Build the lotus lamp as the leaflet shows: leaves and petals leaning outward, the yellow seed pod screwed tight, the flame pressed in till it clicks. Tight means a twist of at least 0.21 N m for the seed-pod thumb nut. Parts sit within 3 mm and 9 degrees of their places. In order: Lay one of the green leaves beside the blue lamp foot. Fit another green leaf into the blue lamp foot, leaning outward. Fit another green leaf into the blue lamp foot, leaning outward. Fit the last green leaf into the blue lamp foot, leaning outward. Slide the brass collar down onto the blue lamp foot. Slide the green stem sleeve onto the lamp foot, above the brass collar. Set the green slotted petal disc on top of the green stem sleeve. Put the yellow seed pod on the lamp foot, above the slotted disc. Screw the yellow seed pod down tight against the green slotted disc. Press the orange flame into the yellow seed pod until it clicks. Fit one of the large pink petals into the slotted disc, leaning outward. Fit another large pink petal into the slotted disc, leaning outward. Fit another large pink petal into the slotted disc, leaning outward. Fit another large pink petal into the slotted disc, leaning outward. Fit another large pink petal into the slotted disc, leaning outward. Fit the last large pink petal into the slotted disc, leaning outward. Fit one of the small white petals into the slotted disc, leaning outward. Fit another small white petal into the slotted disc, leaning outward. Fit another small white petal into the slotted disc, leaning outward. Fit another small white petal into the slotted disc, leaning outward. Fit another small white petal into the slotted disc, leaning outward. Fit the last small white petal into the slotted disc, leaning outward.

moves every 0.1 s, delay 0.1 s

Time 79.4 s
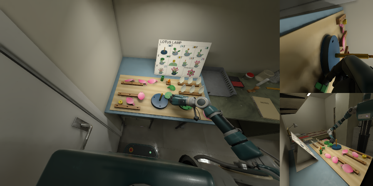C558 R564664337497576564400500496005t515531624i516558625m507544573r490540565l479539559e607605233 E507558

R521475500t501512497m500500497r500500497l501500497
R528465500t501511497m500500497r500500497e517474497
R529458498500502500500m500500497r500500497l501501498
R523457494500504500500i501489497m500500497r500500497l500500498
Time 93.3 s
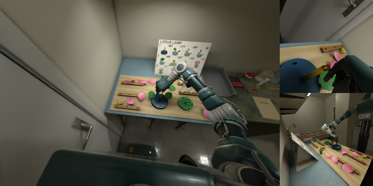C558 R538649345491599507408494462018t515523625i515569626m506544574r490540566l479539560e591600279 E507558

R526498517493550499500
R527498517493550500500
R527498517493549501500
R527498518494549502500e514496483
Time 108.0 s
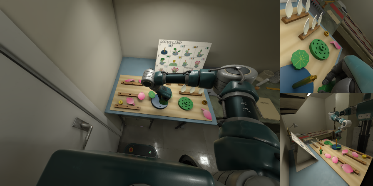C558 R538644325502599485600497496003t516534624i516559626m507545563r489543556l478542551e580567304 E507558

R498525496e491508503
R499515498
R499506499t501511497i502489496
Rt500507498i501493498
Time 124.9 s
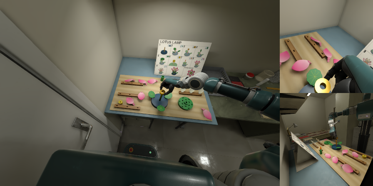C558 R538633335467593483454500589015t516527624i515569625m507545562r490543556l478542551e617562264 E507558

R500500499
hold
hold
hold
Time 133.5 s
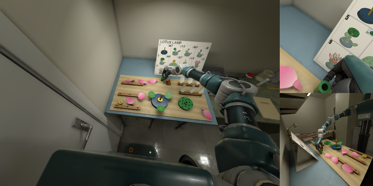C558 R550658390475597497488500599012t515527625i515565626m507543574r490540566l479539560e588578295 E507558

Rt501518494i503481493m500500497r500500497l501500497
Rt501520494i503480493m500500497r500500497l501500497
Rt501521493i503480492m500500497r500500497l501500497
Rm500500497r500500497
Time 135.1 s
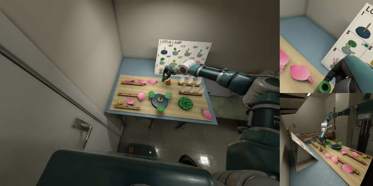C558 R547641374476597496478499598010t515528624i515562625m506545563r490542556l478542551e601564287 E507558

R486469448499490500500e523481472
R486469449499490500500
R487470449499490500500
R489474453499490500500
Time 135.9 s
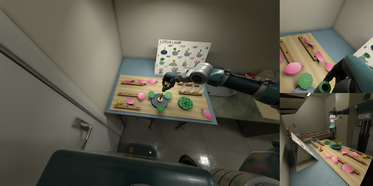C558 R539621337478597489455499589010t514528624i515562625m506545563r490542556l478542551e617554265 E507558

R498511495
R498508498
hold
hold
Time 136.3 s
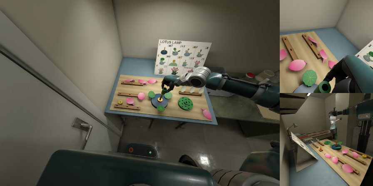C558 R538625335478597488454500589010t514529624i515562625m506545563r490542556l478542551e618556264 E507558

hold
R498501501t503520494i503482494r500501500
R497503502
R497506502
R498508500
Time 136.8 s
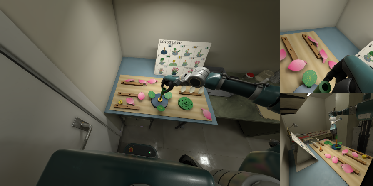C558 R538626336478597488454500589009t515529624i515562625m506545563r490543556l478542551e617556265 E507558

R498508499e500500501
R498508498e499500502
R499508499
R499508499
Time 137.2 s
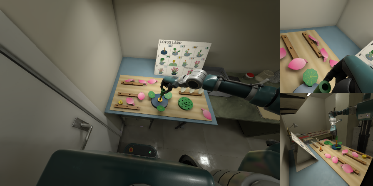C558 R537630336478597488454500589009t515530624i515562625m506545563r490543556l478542551e617557266 E507558

hold
hold
hold
R499505499
R499511499
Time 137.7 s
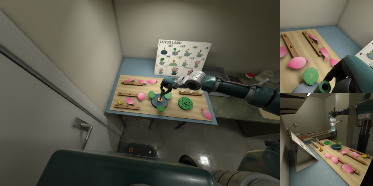C558 R538632336478597488454500589008t515530624i515562625m506545563r490543556l478542551e617558267 E507558

R499519499
R499524499
R499527499
R498526499
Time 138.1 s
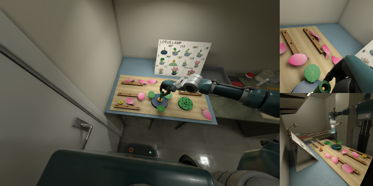C558 R538639336478597488454500589008t515530624i515562625m506545563r490543556l478542551e616561268 E507558

R499522499
R499516499
R499509499
R499504499
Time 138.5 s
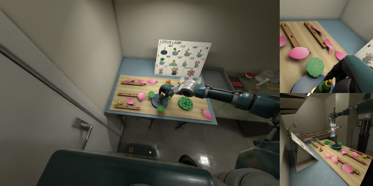C558 R538649336478597488454500589008t515530624i515561625m506545563r490543556l478542551e614566270 E507558

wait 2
Rt501515496i502486496
Rt501505499i501495499
Rt500500499i500501500
Rt500500499
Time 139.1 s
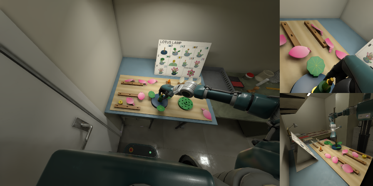C558 R538650336478597488454500589011t515527625i515563625m506545563r490543556l478542551e614566270 E507558

Rt500500499i500501500
Rt500499500i500502500
Rt500496500i500506499m500500502r500499501l500499501
Rt500494501i500508500m500499505r500499502
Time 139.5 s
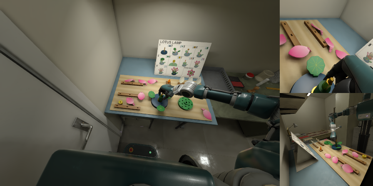C558 R538650336478597488454500589015t515525624i515565625m506545563r490543556l478542551e614566270 E507558

Rm500499504r500498506l501498505
Rt500498500m500500506r500499504l501499503
Rm500500506l501499506
Rt500501500m500500505r500498503
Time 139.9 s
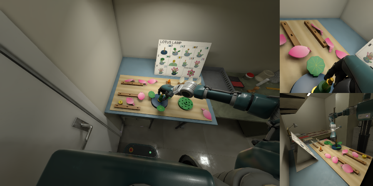C558 R538650336478597488454500589023t515520625i515572626m506544570r490541561l478540555e614566270 E507558

R499498499r500498503l500499504
R500495499m500500502r500499503l500500502
R502491498e503490498
R511487498r500501501e505487494
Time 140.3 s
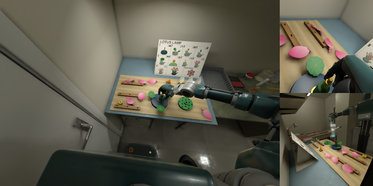C558 R538649336478597488454500589022t515521625i516573626m506543574r490539564l478539559e614566270 E507558

R521484499r500501501
R532487499r500501501
R537492500
R531496501
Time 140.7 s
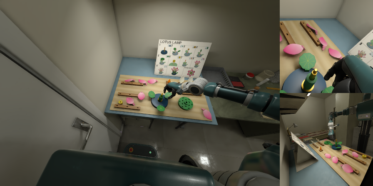C558 R549643336478597489454500589022t515521625i516573626m506543574r490540566l478539560e617560264 E507558

R520498501
R508499500
R502500499500500500500
hold
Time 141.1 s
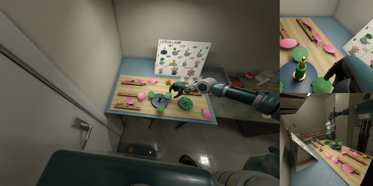C558 R557642337478597489454500589022t515521625i516573626m506543574r490540566l478539560e619560259 E507558

R498499499
hold
Rt499493501i499509500m500501505r500500501
Rt498475500i500524498m499511522r500499512l501498505
Rt499458492i501541490m497546539r497523541l499507530
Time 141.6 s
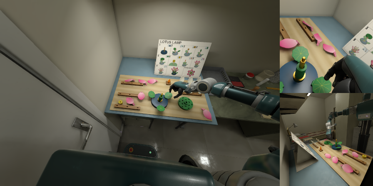C558 R557642337477597488454500589024t515520625i515575626m506544576r490540566l478539560e619560259 E507558

Rt501453482i504542485m498577529r496566545l494541544
Rt500468482m499573507r496588521l489579522
Rt500484488i504516490r500566496l490573495
Rt500495495r502529489l495543479
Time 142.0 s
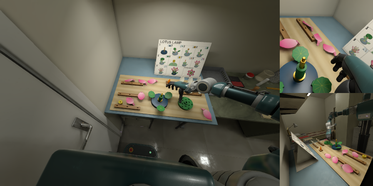C558 R557642337477597488454500589096t515468611i518622613m504616614r486601616l472581606e619560259 E507558

Rr502508495l501515487
R499500499t501502502i501497503m500498503r501498502l504499502
R502501498500499499500t500508507i500490508m500492508r500491508l504491509
R506502497501498498500t500512509i500488510m500489510r500489509l502495505
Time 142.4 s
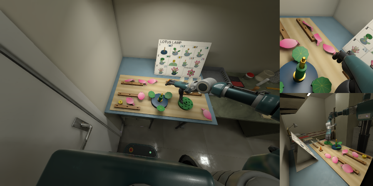C558 R557642337477597489454500589096t515464607i521629608m504629608r488629605l470622587e619560259 E507558

R515504495502495496500t500507506i500499501m500500499r500495504
R525508492504493494500t500505503i500498501m500500499r500496503l500501499
R534511489505490492500t500498498i500497502m500496503
R539513487506489491500t500499499m500496504
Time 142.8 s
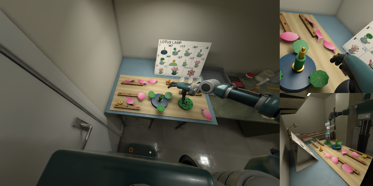C558 R564645335484598490448500585096t515475616i521621615m504624613r488620613l472614595e621560256 E507558

R540514487507489491500t500501501m500495504l499501499
R537515488506489492500t500504502i500496501m500499500
R528514491505491494500t500512505i500494503m500496501
R518513494503494496500t500501501i500501500m500499500
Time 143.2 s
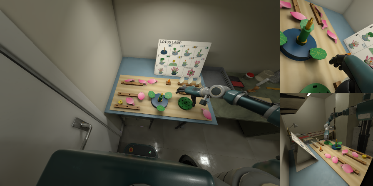C558 R581651331497600498435499576096t515476616i521616618m504618618r488618615l472613596e622562248 E507558

R508510497502497497500t500504501i500499500m500498501e500500500
R502507499t500495498i500503498m500501500
hold
Rm500501500
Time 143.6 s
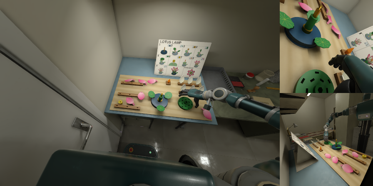C558 R587656330501600501431500572096t515481618i521614619m504616619r488618615l472612596e622563247 E507558

hold
hold
R499504499
R499509499
R498514499
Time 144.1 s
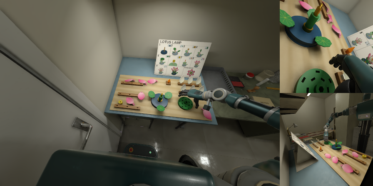C558 R587657330501600501431500572096t515477617i521616618m504618618r488618615l472613596e622563248 E507558

R498516499
R499516499
R498512499500500500500
R498507499
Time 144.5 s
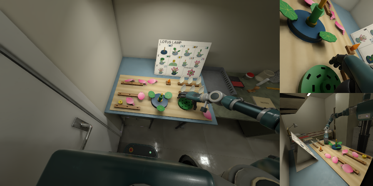C558 R587664329501600501431500572096t515477617i521616618m504618618r488618615l472613596e621566250 E507558

R499504499
hold
hold
hold
Rt500505503i500496503m500495503r500495503l500489508
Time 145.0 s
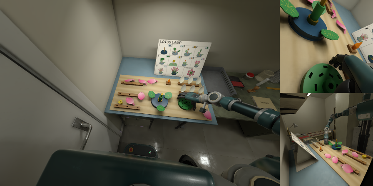C558 R587666330501600501431500572096t515477617i521616618m504618618r488618615l472613596e621568251 E507558

hold
Ri500495503m500495503r500495503
Rt500502501i500494503m500496503r500496503l500496502
Ri500495503m500496503r500496503l500496502
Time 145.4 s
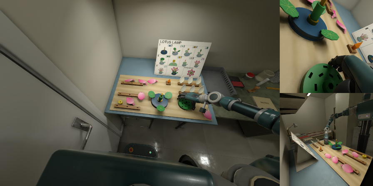C558 R587666330501600501431500572096t515481620i521612621m504612622r488612618l472601604e621568251 E507558

Rt500505503i500496503m500495503r500495503l500495502
Ri500501500m500494502r500494502l500495502
Rt500506502i500501499m500499500r500493501l500495502
Rt500505502i500494502m500498500l499508496
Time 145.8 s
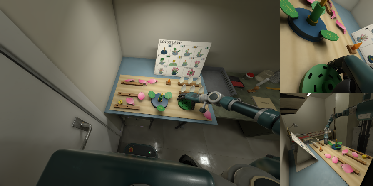C558 R587666330501600501431500572096t515484622i521610622m504608625r488606622l473591608e621568251 E507558

Rt500512504i500489504m500496501
Rt500520504i500486504m500493501
Rt500524505i500487504r500498500
Rm500493501
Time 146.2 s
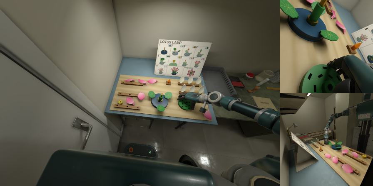C558 R587666330501600501431500572096t515486622i521608623m504607625r488603622l473597606e621568251 E507558

Ri499487504r500497501
Ri499486504r500496501
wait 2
R499496499
R499489499
R497475499500498500500
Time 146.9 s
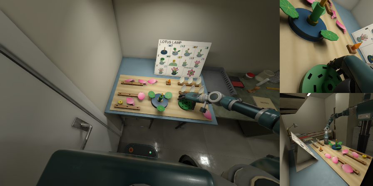C558 R587665329501600501431500572096t515486622i521607624m504607625r488603622l473597606e621567251 E507558

R494463499500495500500
R492450500500491500500e504483491
R491443501500488500500e504482490
R489439501500485500500e502486494
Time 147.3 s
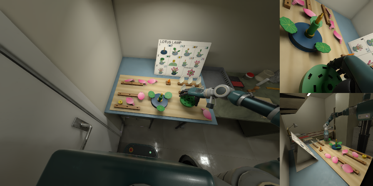C558 R585648330501600501424500565096t515486622i521607624m504607625r488603622l473597606e623562247 E507558

R486441500499484500500e501490498
R480448501500484500500e500490505
R470459502500484500500
R457474504500483500500
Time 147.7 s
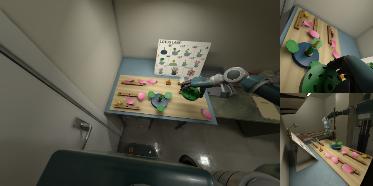C558 R578625330501600502411500546096t515486622i521607624m504607625r487603622l473597606e623556245 E507558

R447487505499484500500
R441496505499484500500
R439500505500484500500e486502540
R444508504500485501500i499488503e484503539
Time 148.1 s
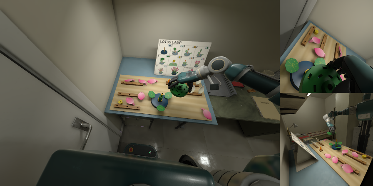C558 R556620332501600501403500523096t515486622i521607624m504607625r487603622l473598606e620556258 E507558

R452515503500487501500
R467521502501491500500
R480523501501494500500
R491519500
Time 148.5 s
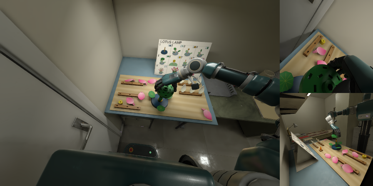C558 R539627334500600501400500506096t515486622i521607623m504607625r487603622l473598606e613558273 E507558

R496512499
R499506499t499522504r501496501
hold
hold
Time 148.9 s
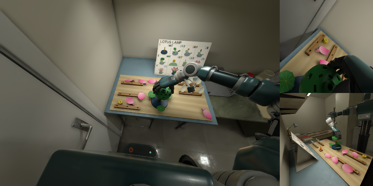C558 R538632334500600502400500505096t515486622i521607623m504607625r488603622l473598606e612561275 E507558

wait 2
R499499500501499500500
R498502500
R498507499
R499510499
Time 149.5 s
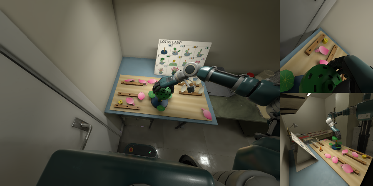C558 R538633334500600502400500504096t515486622i521607623m504607625r488603622l472598606e611562275 E507558

R499509499
R499508499
R499507499
R499504499
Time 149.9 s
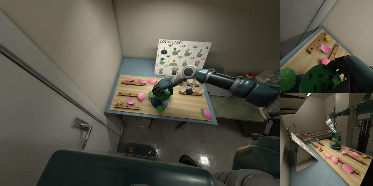C558 R538637334500600502400500504096t515486622i521607623m504607625r488603622l472598605e611564276 E507558

hold
hold
R499503499t498521504i500489503m501492501
R499508499500499500500
R499511500500498500500e496503505
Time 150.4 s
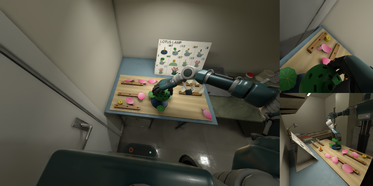C558 R538639334500600502400500504096t515486622i521607623m504607625r488603622l472599605e611565276 E507558

R499511500500498500500
R499508500
R499505499
hold
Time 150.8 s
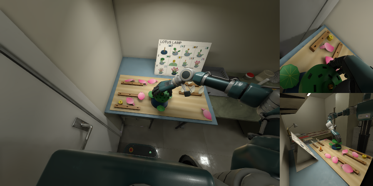C558 R538644334500600502400500502096t515486622i521607623m505607625r488603622l472599605e610566277 E507558

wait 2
R499500500t499510503i499495502m500496501r500498500l500501500
Rt501500500i500500501m500500501r500500501l500499500
Rt500499500i500501500m500501500r500501500l500501500
Rt499499500i500502499m500502499r500502500
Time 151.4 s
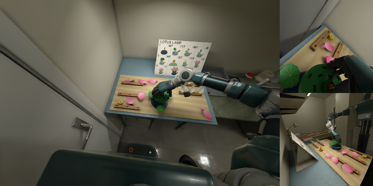C558 R538644334500600502400500502096t516485622i521609623m505607625r488603622l472599605e609567277 E507558

Rt499499500i500505498m500502498r500503500
Rt499499500i500502498m500503498r500503499l500502499
Rt500493496i500508493m500508495r500509495l500510494
Rt500494496i500507495m500506497
Rt500497498i500505496m500502499l500508494
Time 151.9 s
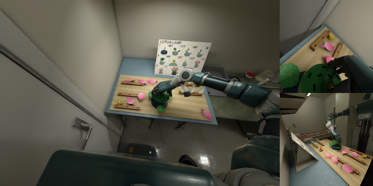C558 R538644335500600502400500502096t515481620i522613621m505612622r488608620l472604603e609567277 E507558

Rt500501500i499500500l500504497
Ri499497502
Rt500501500i500497502
Rt500501500
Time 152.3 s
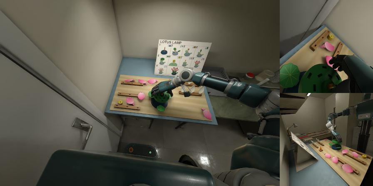C558 R538644334500600502400500502096t515479618i521616618m505614621r488614617l472611598e609567277 E507558

R499499499
R499497499
R500494499
R500490498
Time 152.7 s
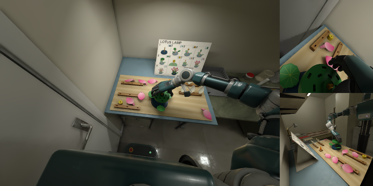C558 R538644334500600502400500502096t515480619i521614619m505614621r488614617l472612597e609567277 E507558

R501486498
R502485499
R502487499
R500492499
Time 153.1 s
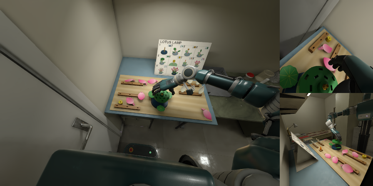C558 R539638334500600502400500502096t515480619i521614619m505614621r488614617l472612597e611565276 E507558

hold
R499499499
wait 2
Ri500499500
Rt500502501i501497502m500499500r499492502l500499500
Rt500504503i502495503m501496502r499460500l501478510
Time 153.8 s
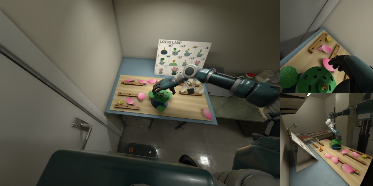C558 R539637334500600502400500502096t515480619i521614620m505614621r488614617l472612597e611564275 E507558

Rt500507504i502493504m501494503r501434478l504445503
Rt500507503m502494503r503440454l507433475
Rr502469455l505455453
Rt500502501r501493476l502484463
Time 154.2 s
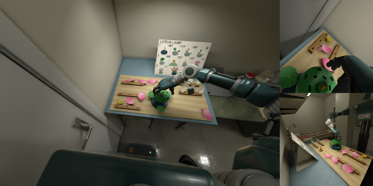C558 R539637334500600502400500502096t515486622i523607624m506609624r489547595l476554599e611564275 E507558

Rm500499501l500499484
Rr500500498
Rr500500498l501500498
Rr500500498
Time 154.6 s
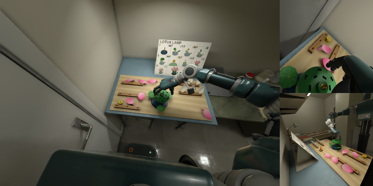C558 R539637334500600502400500502096t515488623i524606624m507607625r490540570l478538561e611564275 E507558

R497498499t500505501i500490501m500494500r500500496l500501499
R494494499t500510501i500484501m500489500l500501499
R486488498500502500500t500511501i500486501m500488500
R476482498500504500500t500513500i500488500m500488500
R463479498500505499500t500512500i500487500m500488500e492489514
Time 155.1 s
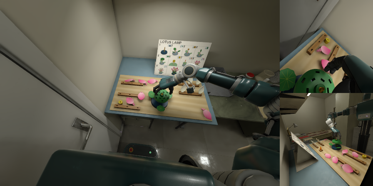C558 R537634334500600502400499503081t515497624i523591625m506596625r490540566l479539559e611563276 E507558

R452481498500506499500t500512500i500489500m500488500e485487523
R442487498500507500500t500511500i500495500m500489500e480488528
R437494497500508500500t500504500i500498500m500495500e472492533
R434498497500508500500t500503500m500496500e465493536
